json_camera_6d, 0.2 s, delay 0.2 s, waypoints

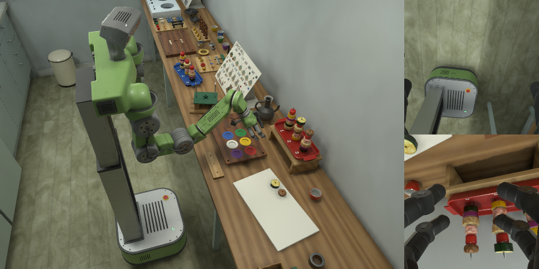R 285 -11 1496, 57 59 58, 1 -71 71, 49, tips 18 -33 147, 18 33 147, -18 33 146, -18 -33 147. L -486 -485 2079, 0 70 71, 93 -26 26, 126, tips 18 74 147, 18 -74 147, -18 -74 147, -18 74 147. Base. Camera 2141, 0 -70 -71
{"right": {"position": [0.285, -0.011, 1.496], "rotation": [-0.824, 0.391, 0.410, 0.015, -0.709, 0.705], "gripper": 0.049, "thumb": [0.018, -0.033, 0.147], "index": [0.018, 0.033, 0.147], "middle": [-0.018, 0.033, 0.146], "ring": [-0.018, -0.033, 0.147]}, "left": {"position": [-0.486, -0.485, 2.079], "rotation": [-0.371, -0.659, 0.654, 0.929, -0.263, 0.261], "gripper": 0.126, "thumb": [0.018, 0.074, 0.147], "index": [0.018, -0.074, 0.147], "middle": [-0.018, -0.074, 0.147], "ring": [-0.018, 0.074, 0.147]}, "base": [0.000, 0.000, 0.000]}

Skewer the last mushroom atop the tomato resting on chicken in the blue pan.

{"right": {"position": [0.313, 0.050, 1.486], "rotation": [-0.810, 0.315, 0.495, 0.154, -0.701, 0.697], "gripper": 0.050, "thumb": [0.018, -0.033, 0.147], "index": [0.018, 0.033, 0.147], "middle": [-0.018, 0.033, 0.146], "ring": [-0.018, -0.033, 0.147]}, "left": {"position": [-0.486, -0.485, 2.078], "rotation": [-0.368, -0.659, 0.656, 0.930, -0.263, 0.257], "gripper": 0.126, "thumb": [0.018, 0.074, 0.147], "index": [0.018, -0.074, 0.147], "middle": [-0.018, -0.074, 0.147], "ring": [-0.018, 0.074, 0.147]}, "base": [0.000, 0.000, 0.000]}
